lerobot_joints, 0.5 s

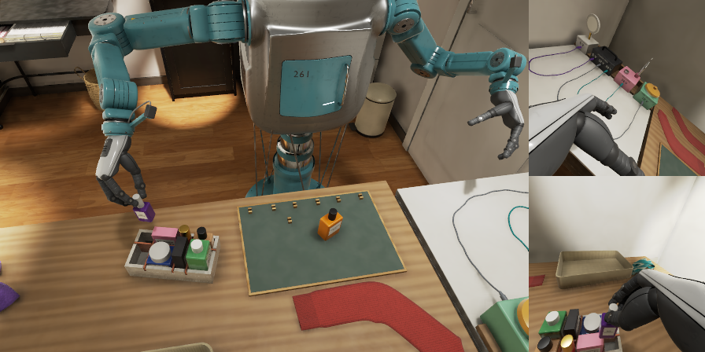R joints 123 103 -117 117 -121 48 -101, 464 -484 211, 35 37 -86, 72 -69 0, 8, tips 16 36 125, 21 61 127, 3 58 126. L joints -17 39 46 125 77 -71 72, 403 401 208, 43 -81 -41, -68 -59 44, 96, tips 15 12 123, 21 -106 124, 4 -106 125. Torso joints 289. Base. Camera 983 -286 802, -67 11 -74, 16 99 0
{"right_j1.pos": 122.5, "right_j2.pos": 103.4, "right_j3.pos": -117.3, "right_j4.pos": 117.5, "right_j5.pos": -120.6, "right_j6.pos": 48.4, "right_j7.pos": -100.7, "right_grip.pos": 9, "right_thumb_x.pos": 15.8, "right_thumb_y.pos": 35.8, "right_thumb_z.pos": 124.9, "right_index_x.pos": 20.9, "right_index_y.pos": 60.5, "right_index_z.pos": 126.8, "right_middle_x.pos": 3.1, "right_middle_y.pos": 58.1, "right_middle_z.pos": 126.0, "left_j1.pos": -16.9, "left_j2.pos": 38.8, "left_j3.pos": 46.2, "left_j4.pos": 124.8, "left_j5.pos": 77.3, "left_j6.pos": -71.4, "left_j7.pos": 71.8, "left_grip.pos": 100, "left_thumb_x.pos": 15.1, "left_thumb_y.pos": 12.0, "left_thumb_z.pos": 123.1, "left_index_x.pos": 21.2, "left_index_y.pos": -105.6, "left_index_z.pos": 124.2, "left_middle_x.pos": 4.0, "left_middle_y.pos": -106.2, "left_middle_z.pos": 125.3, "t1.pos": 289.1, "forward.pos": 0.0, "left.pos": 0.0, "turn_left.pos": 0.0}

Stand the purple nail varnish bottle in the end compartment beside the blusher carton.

{"right_j1.pos": 119.2, "right_j2.pos": 103.4, "right_j3.pos": -121.1, "right_j4.pos": 113.9, "right_j5.pos": -124.2, "right_j6.pos": 41.2, "right_j7.pos": -99.3, "right_grip.pos": 0, "right_thumb_x.pos": 15.2, "right_thumb_y.pos": 45.6, "right_thumb_z.pos": 121.9, "right_index_x.pos": 20.5, "right_index_y.pos": 56.0, "right_index_z.pos": 125.6, "right_middle_x.pos": 4.1, "right_middle_y.pos": 52.3, "right_middle_z.pos": 123.4, "left_j1.pos": -16.9, "left_j2.pos": 38.8, "left_j3.pos": 46.1, "left_j4.pos": 124.8, "left_j5.pos": 77.3, "left_j6.pos": -71.4, "left_j7.pos": 71.8, "left_grip.pos": 100, "left_thumb_x.pos": 15.1, "left_thumb_y.pos": 11.9, "left_thumb_z.pos": 123.1, "left_index_x.pos": 21.2, "left_index_y.pos": -105.6, "left_index_z.pos": 124.3, "left_middle_x.pos": 4.0, "left_middle_y.pos": -106.1, "left_middle_z.pos": 125.3, "t1.pos": 289.2, "forward.pos": -0.1, "left.pos": -0.2, "turn_left.pos": 0.0}
